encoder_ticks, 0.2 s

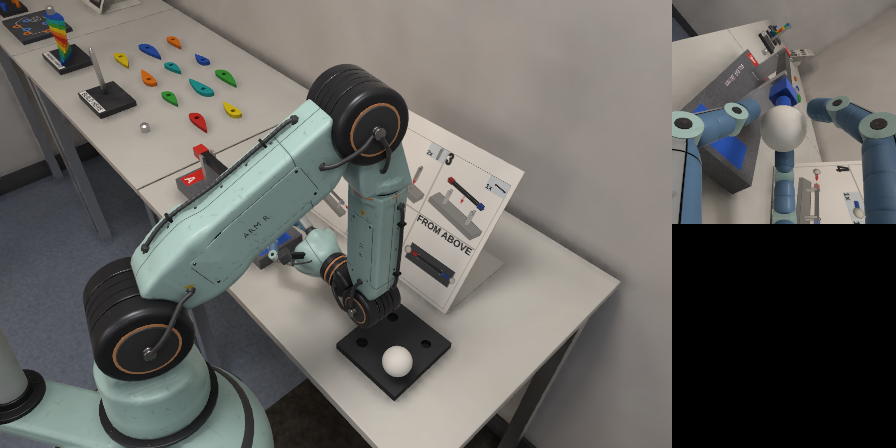R joints 49 48 130 77 95 -121, 336 -66 112, 59 81 -1, 72 -52 46, 44, tips 0 -30 146, 26 15 147, -26 16 147. Torso joints 280. Base. Camera -358 -337 820, 70 16 -70, 23 -97 0
2609,2596,3524,2919,3124,669,44,0,-30,146,26,15,147,-26,16,147,280,0,0,2048

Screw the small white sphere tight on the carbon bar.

2608,2595,3524,2919,3123,361,33,0,-22,146,21,12,147,-21,13,147,280,0,0,2048
